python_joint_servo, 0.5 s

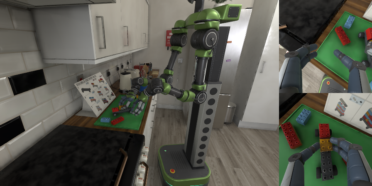R joints -33 16 87 21 -61 88, 619 115 980, 67 1 -74, 23 -95 20, 24, tips 0 -20 144, 12 20 146, -12 22 147. L joints 15 -8 123 37 -82 79, 528 281 1023, 58 22 -78, 24 -97 -9, 42, tips 0 31 145, 12 -29 147, -12 -29 147. Torso joints 729. Base. Camera 558 1092 1460, -8 -93 -35, -100 9 0
right.servo_j([-0.584, 0.280, 1.515, 0.365, -1.070, 1.529])
right.gripper.move(0.024)
right.move_thumb(0.000, -0.020, 0.144)
right.move_index(0.012, 0.020, 0.146)
right.move_middle(-0.012, 0.022, 0.147)
left.servo_j([0.261, -0.143, 2.153, 0.646, -1.430, 1.380])
left.gripper.move(0.042)
left.move_thumb(0.000, 0.031, 0.145)
left.move_index(0.012, -0.029, 0.147)
left.move_middle(-0.012, -0.029, 0.147)
torso.move(0.729)
base.move(0.000, 0.000, 0.000)

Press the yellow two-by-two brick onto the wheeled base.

right.servo_j([-0.559, 0.306, 1.473, 0.425, -1.072, 1.512])
right.gripper.move(0.009)
right.move_thumb(0.000, -0.002, 0.137)
right.move_index(0.012, 0.005, 0.140)
right.move_middle(-0.012, 0.003, 0.140)
left.gripper.move(0.043)
